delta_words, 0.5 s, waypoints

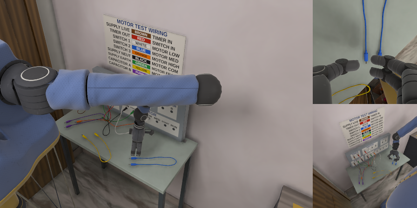R -82 1109 1008, -11 99 -4, -1 -5 -100, 22, tips 0 -23 159, 15 21 160, -15 22 160. Camera 1178, 2 61 79, 100 -3 0

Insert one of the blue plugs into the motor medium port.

R right 1 down 67 near 6 tipnear 2 ccw 5 close 1t500500499i500500500m500499500
